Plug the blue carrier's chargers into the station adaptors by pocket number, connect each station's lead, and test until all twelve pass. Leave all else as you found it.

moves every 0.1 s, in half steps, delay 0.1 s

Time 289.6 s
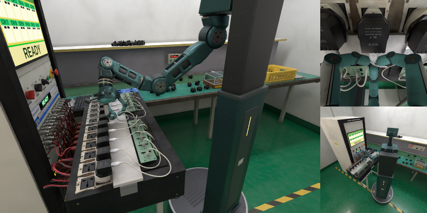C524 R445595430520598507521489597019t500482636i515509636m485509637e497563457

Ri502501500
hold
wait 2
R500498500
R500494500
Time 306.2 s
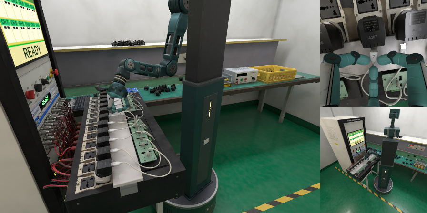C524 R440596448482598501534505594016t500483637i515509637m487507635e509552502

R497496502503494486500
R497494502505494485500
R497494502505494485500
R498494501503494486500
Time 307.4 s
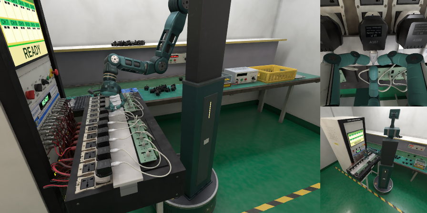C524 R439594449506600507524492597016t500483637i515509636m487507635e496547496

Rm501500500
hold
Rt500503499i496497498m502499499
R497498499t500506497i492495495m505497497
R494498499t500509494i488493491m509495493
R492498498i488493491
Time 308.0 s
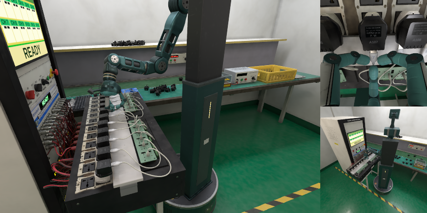C524 R439594449506600507524492597014t500483637i515509637m490506634e496546496

R492498498t500508494i489494492m504498497
R492498498500500500500t500507495i490494493m499500501
Rt500507496i491495494m497502503
Rt500506496i492495494
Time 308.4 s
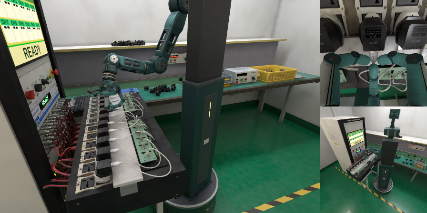C524 R439593449506600507524492597010t500483637i515509637m495503630e495546495

Rt500505496i493496495m497502502
Rt500504497i495497496
R497498499t500501499i498499499m501500500
R500500500500500500500t500499500i501500500m501499499
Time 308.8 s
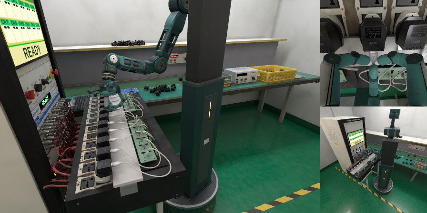C524 R439593449506600507524492597012t500483637i515509637m492505632e495546495

R506504501500498493500i501501500m500500499
R512508504500498486500t500498500i502501500m499501499
R513508506500498481500t500497500i503502500m498501500
R513510506498498482500t500496500m497501500
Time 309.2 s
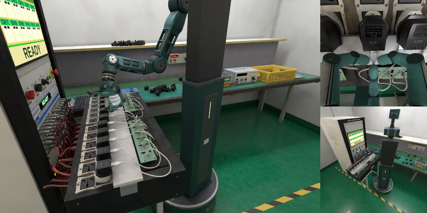C524 R440594449513599507522490597014t500481637i516509637m492504631e493545495

R507506503499498487500t500498500i501500500m494504503
R503502501t500500499m493504504
Rt500501500m494504504
Rt500501500m496503503
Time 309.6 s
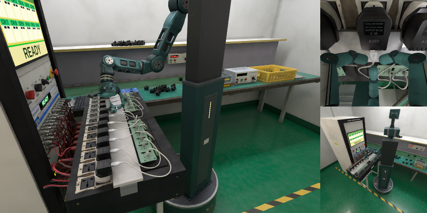C524 R442595450520598506520489597021t500479637i518510637m487508634e491544495

Rt500504500i498499500m501500502
R497500499t500506500i496497500m503498501
R496498498499500503500
R496498498t500505500i496497500m504498500
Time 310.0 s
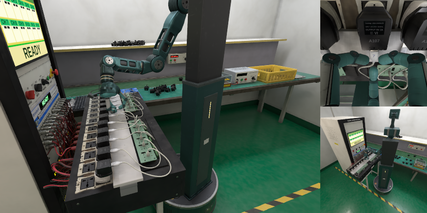C524 R441595450520598506520489597017t500484637i515509637m486508637e491544495

Rt500501500i498499500m501499500
Rt500505496i492496494m508495494
Rt500510493i486492490m514492489
R497498499t500506496i491495494m509495494
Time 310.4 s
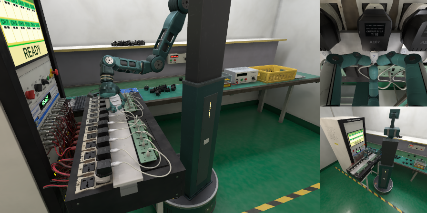C524 R441595449519598506520490597010t500487636i512507636m489506636e491544495

R493496500i494497496
R490494499t500505497i494496496
R486494497
R483496496
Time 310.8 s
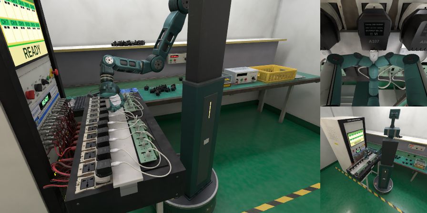C524 R441595449519598506520490597005t500488636i510506635m493504634e490544495

R483496496
R481496496
R481494496t500504498i494497497m504498498
R482496495i495497497m503498498
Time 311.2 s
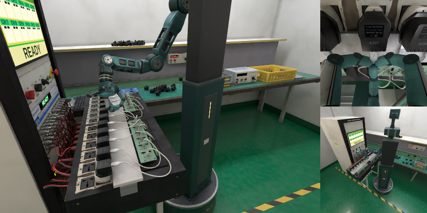C524 R440594449520598507520489597005t500488636i511506635m492504634e489543494

R485498495m503498498
R494500499t500504498i496498497m502499499
R500502500t500503498i497498498
R500502500m501499500
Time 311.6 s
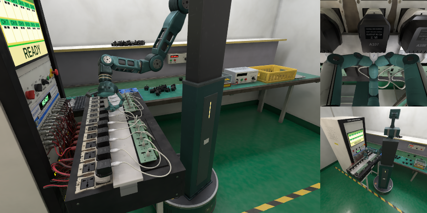C524 R440594449519598506520490597006t500488636i511506636m492505635e490543494

Rt500502499
Ri498499499m501500500
hold
hold
Rt500500499i500500499m498501500
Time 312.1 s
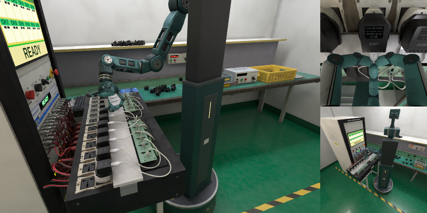C524 R440594449519598506520490597008t500487637i511507637m491505636e490543494

Rt500496500i503502500m494503501
Rt500493500i505503500m492505501
Rt500493500i505503500m492505501
Ri504502500m494504501
Rt500499500m498501500
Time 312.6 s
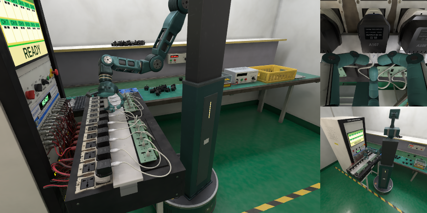C524 R439595449519598506520490597022t500480637i516509636m483510636e490543494

hold
hold
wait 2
R504502502
R508504502
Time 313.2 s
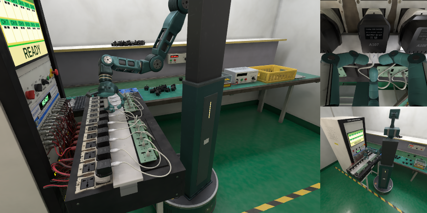C524 R440595449519598506520490597023t500480637i517510636m483510636e490544494

R511504502
R511504502501500497500
hold
hold
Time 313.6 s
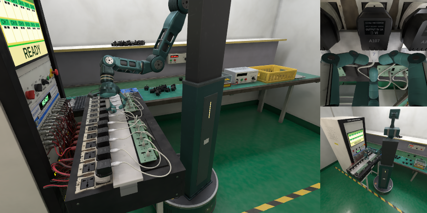C524 R442595450520598506520489597023t500480637i517510636m483510636e491544495

R500500500
hold
Rt500504500i498499500m502499500
R493498500t500506500i496498500m504498500
R487498499
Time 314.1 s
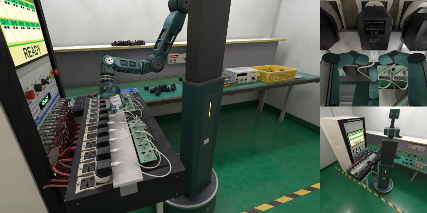C524 R441595450520598506520489597019t500483637i516509636m484509636e491544495

R489498498t500505500i496497500m504498500
Ri496497500m504498500
Rt500503498i495497497m505497497
R498498501t500507495i490494493m511494493
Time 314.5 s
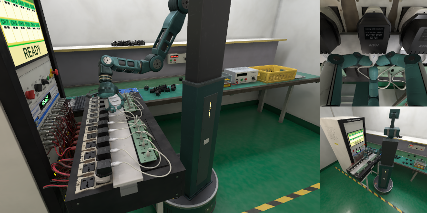C524 R440595449520598506520489597011t500488637i512507637m487508637e490543494

Rt500505496i493496495m508496494
R494496499t500503498i496498498m505497497
R492494498t500503499i496498498m505497497
R489492498t500503498i495497497
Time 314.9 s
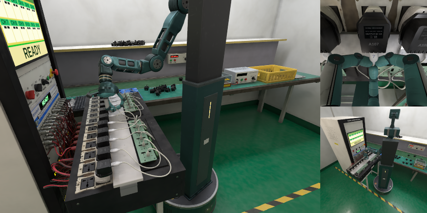C524 R440595449520598507520489597008t500489636i511506636m489506636e489543494

R486492497t500504498
R485494498
R486496497499502503500
R489498498t500503498i496498498m505497497
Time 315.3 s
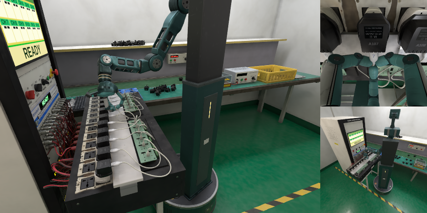C524 R440594449520598507521489597008t500489636i511506636m489507637e489543494

R494500499i497498498m504498497
R500502500498500501500t500502499m503498498
R500502500i498499499
Rt500501499m502499498
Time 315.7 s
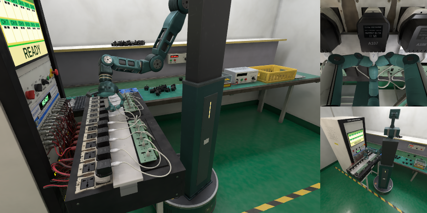C524 R440595449520598506521490597008t500489637i511506636m489506637e490543494

Rm502499499
Rt500501499
Ri498499499
Rt500501499i499499499m501499499
Rt500497500i502501500m498501499
Rt500493500i505503500m495503499
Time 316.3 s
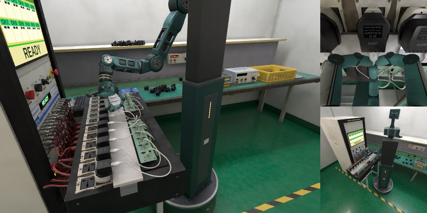C524 R440594449520598506521490597009t500488637i511506637m488507637e490543494

Rt500493500i506503500
Rt500494500i505503500m496502500
hold
Rt500499500
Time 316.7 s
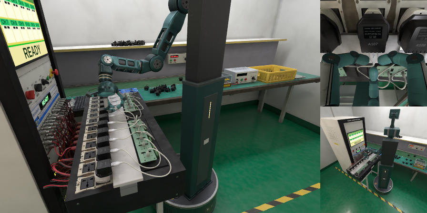C524 R439594449520598506521490597022t500480637i517510637m484509636e490543494

hold
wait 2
R503502501
R506502501
R508504502
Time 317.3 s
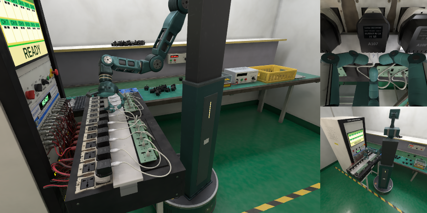C524 R440595449520598506521490597023t500480637i518510637m483510636e490544495

R511504502
R510504501
hold
hold
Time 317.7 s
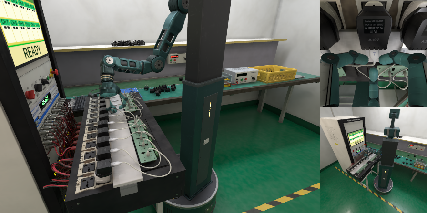C524 R442595450520598506521490597023t500480637i518510637m483510636e492544495

hold
R493498500502498499500t500506500i496497500m504498500
R486494500
R488496500i496497500m504498500
R496498500t500504500i495497500m504498500
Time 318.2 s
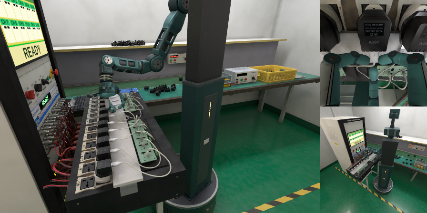C524 R440595450520598507520489597015t500485637i514508637m486508636e489543494

Rt500501498i497498498m503498498
Rt500506496i491495494m509495494
R497498499t500508494i490494492m511494492
R496496498t500504498i495497497m506497496
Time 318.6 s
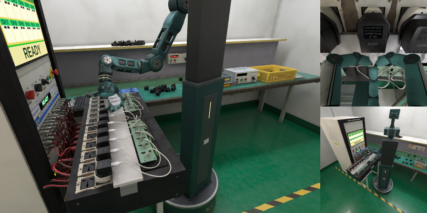C524 R440595450520598507520489597008t500488635i510506635m489506635e489543494

R493492497t500504498i495497497m506497496
R489490498
R486492497t500505498i494496496m507496496
R485492495
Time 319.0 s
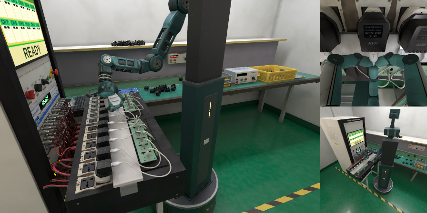C524 R440594449521598507520489597007t500489635i510506635m490506636e489543494

R486494497
R489498498i494497497m506497496
R494502499t500503498i496498498m504498497
R500504500t500502499m503498498
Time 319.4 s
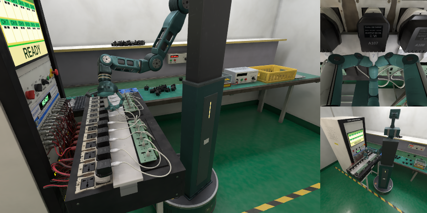C524 R439594449520598507520489597006t500489636i510506636m490506636e489543494

Ri497499498m502499498
Ri498499499
Rt500501499m501499498
Rm502499499
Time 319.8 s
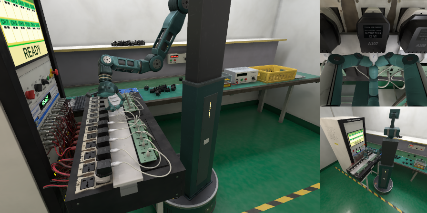C524 R440594449520598507520489597007t500489636i510506636m490506637e489543494

Ri499499499m501499499
hold
Rt500500499i500500499m501500499
Rt500497500i502501500m498501500
Rt500493500i505503500m495503499
Rt500493500i506503500m494503499
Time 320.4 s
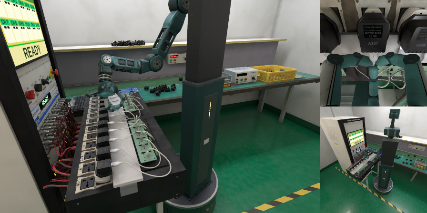C524 R440594449520598507520489597012t500485636i512507636m488507637e489543494

Rt500494500i506503500m495503500
Rt500498500i503502500
hold
hold
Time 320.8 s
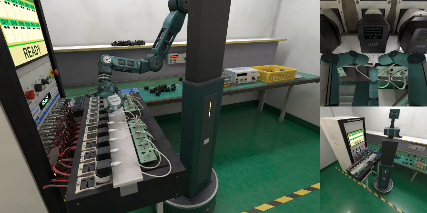C524 R439594449520598507520489597023t500480636i517510636m483510636e489543494

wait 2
R503502501
R508504502
R511504502
R511504502
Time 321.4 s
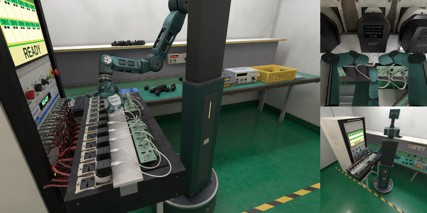C524 R440595450520598507520489597023t500480636i517510636m483510636e490544495

R508502502
R504502500
hold
hold
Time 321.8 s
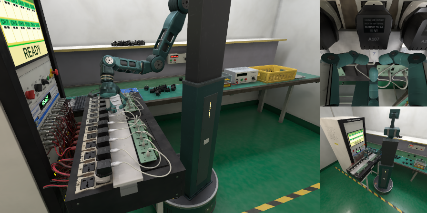C524 R442595450520598507520489597023t500480636i517510636m483510636e491544495

R498500501498502501500t500501500
R492496498t500506500i496498500m504498500
R485494498
R487494499i496498500m504497500
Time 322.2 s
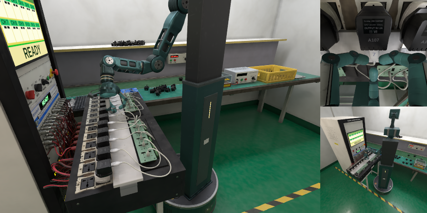C524 R441595449519598506521490597019t500483636i516509636m484509637e490544495

Rt500503500i496498500m504497500
Rt500499500i499500500m501500500
R500500500t500503497i495497496m505497496
R497500499t500507495i490494493m510494492
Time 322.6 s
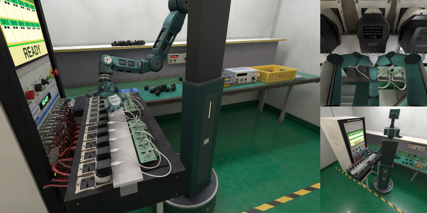C524 R440595449520598506521490597012t500486636i513507636m487507637e490543494

R496500498t500505497i494496496m507496495
R493500497
R491498496t500504498i495497497m506497496
R488496496i494496496
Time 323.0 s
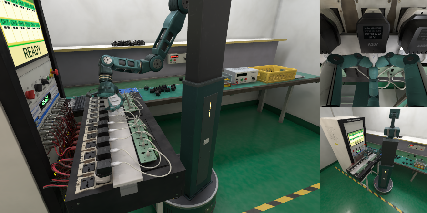C524 R440595449520598506521490597007t500489635i510506634m490506635e489543494

R486496497t500505498i493496496m507496495
Rt500505497m508496494
R492498498i492496495
R496498498t500505497i493496495m507496495
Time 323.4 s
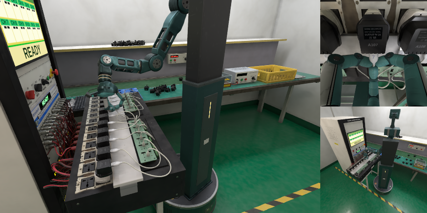C524 R439595449520598506521490597006t500489635i510506635m491505635e489543494

R502500499t500504498i494496496m506497496
Ri494497497m505497497
Rt500503499i495497498m504498498
R500498500i496498498m503498498
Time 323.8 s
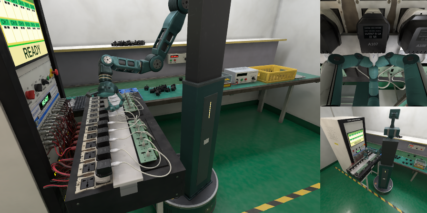C524 R439595449520598506521490597005t500490635i510506635m491505635e490543494

Rt500502499i496498498
Rt500502499i497498498m502499498
Rt500501500i498499499m501499499
Rt500500499i499499499m500500499
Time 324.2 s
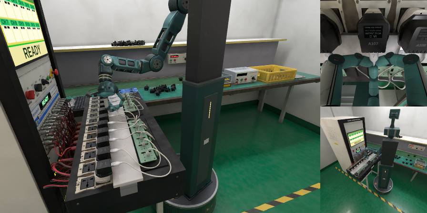C524 R440594449520598506521490597006t500489636i511506636m491505636e490543494

Rt500496500i502501500m497502500
Rt500492500i505503500m494504500
Rt500492501i506503501m493504501
hold
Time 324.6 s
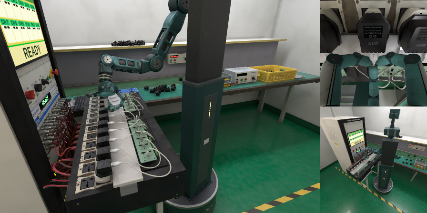C524 R439594449519598506521490597015t500484636i514508636m487508636e490543494

hold
hold
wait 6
R503500501
hold
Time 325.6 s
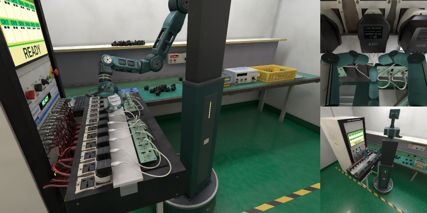C524 R439594449520598506521490597023t500480637i517510637m483510637e490543494

R506498501
R506492501
R507486503
R504478502
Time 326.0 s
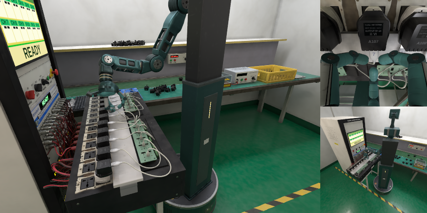C524 R440593449519598506521490597023t500480637i517510637m483510637e490544495

R504474502
R503478501
R503484501
hold
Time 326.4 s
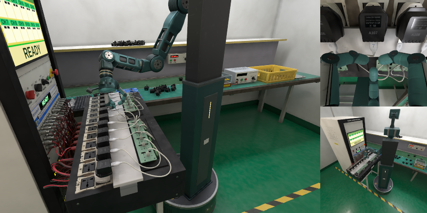C524 R441589450519598506521490597023t500480637i517510637m483510637e490544495

R500496500
hold
hold
R497498499t500502500i499499500m501499500
R493494497498500504500t500506500i495497500m505497500
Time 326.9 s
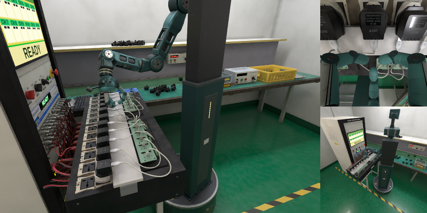C524 R441588450520598506521490597023t500480637i517510637m483510637e490544494

R485492495496500509500
R477492493495500515500t500505500i495497500m505497500
R470494491494500520500t500502499i497498498m503498498
R469496489495500522500t500505496i492496494m508495494
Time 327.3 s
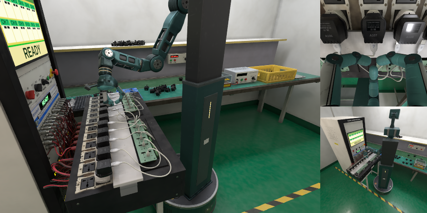C524 R437586448512599503522494597011t500486637i512507637m488507637e491544495

R475500490495500518500t500501499i498499499m502499499
R484500494496500512500t500503498i495497497m505497497
R492500498t500499502i503502503m497502503
hold
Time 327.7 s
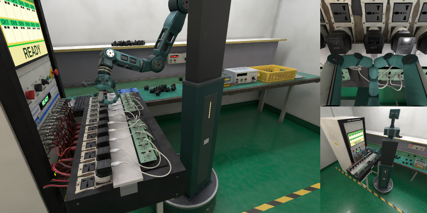C524 R432586447500600500522500598003t500489634i508505634m492505634e492544495

hold
Rt500499501i501501501
hold
R502506499
R500514500
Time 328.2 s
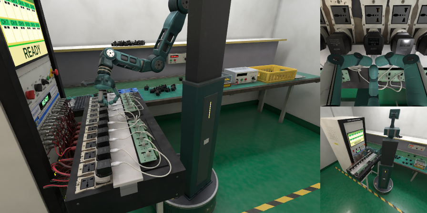C524 R432586447500600500522500598008t500488636i511506636m489506636e492544495

R500520500
R500522500
R500520500
R500514500
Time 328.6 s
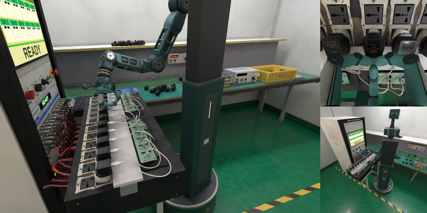C524 R432590447500600500522500598008t500488636i511506636m489506636e492545495

R501512502
R501514502
Ri501501502
R500504500t500498502
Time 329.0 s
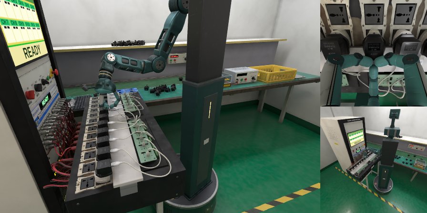C524 R432591446500600500522500598006t500489635i510505635m489506636e492545495

R500492500i502501503
R500480500t500498503
R498474501t500499501
R501474502i500500499
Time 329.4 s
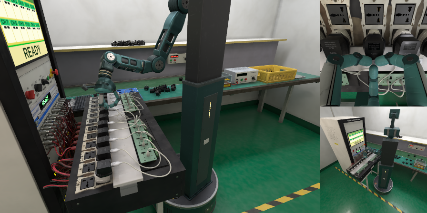C524 R432589446500600500522500598009t500487637i511506637m489506636e492545495

R501484502t500501499
hold
hold
hold
